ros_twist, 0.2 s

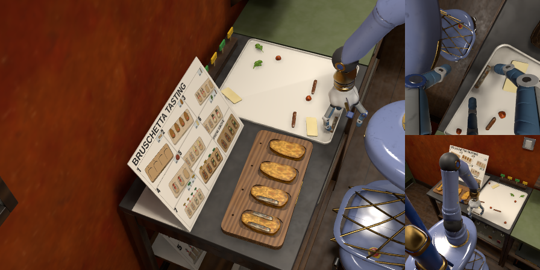R 310 24 44, -11 -1 -99, 99 -6 -11, 89, tips 0 -53 147, 46 26 147, -45 26 147. Base. Camera 186 1116 1309, 31 -54 -78, -90 -43 -7

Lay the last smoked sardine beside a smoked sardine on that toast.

twist: {linear: {x: -0.002, y: 0.004, z: -0.051}, angular: {x: 0.01, y: -0.03, z: 0.22}}
gripper: {position: 0.089}
thumb: {thumb_x: 0.000, thumb_y: 0.000, thumb_z: 0.000}
index: {index_x: 0.000, index_y: 0.000, index_z: 0.000}
middle: {middle_x: 0.000, middle_y: 0.000, middle_z: 0.000}
cmd_vel: {linear: {x: 0.000, y: 0.000}, angular: {z: 0.00}}
